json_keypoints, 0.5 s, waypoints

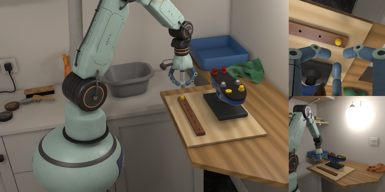R 349 267 988, 1 0 -100, 12 99 0, 26, tips 0 -20 132, 18 10 133, -18 11 133. Base. Camera 184 -1139 1690, 0 89 -46, 100 -4 -7
{"arm": {"points": [347.9, 267.8, 1108.1, 346.0, 244.7, 988.1, 351.4, 290.0, 988.0], "thumb": [0.0, -20.5, 132.3], "index": [18.4, 10.4, 132.7], "middle": [-18.0, 10.5, 132.9]}, "base": [0.0, 0.0, 0.000]}

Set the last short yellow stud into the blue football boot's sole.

{"arm": {"points": [345.0, 269.3, 1074.6, 348.2, 247.2, 954.5, 342.6, 292.2, 954.7], "thumb": [0.0, -20.6, 132.3], "index": [18.4, 10.5, 132.6], "middle": [-18.1, 10.6, 132.8]}}
